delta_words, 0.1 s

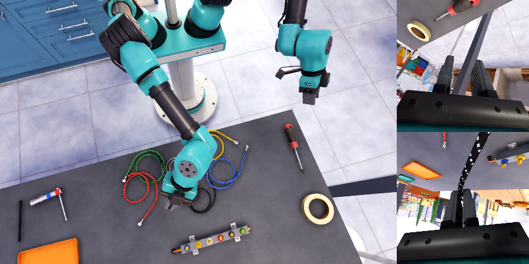R -98 723 18, -40 75 -52, 92 30 -27, 6. L 374 709 364, 25 85 -46, 55 27 79, 30. Camera 1769, -2 95 32, 100 2 0

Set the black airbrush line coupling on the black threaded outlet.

R right 9 up 47 away 11 tipnear 1 ccw 12 tipleft 6 close 6 L right 0
